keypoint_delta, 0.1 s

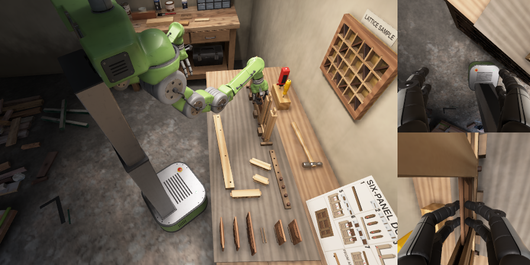R 314 841 887, 29 96 -1, -96 29 -1, 4, tips 19 -11 147, 18 9 146, -18 10 146, -18 -11 147. L -163 759 1132, 0 100 0, 58 0 -81, 126, tips 18 74 147, 18 -74 147, -18 -74 147, -18 74 147. Base. Camera 989, -6 78 62, 100 8 0

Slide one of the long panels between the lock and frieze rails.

R499511499499500501508498501t500512494i500487494m500487494r500516492 L500500499500499501500499501 B500500500
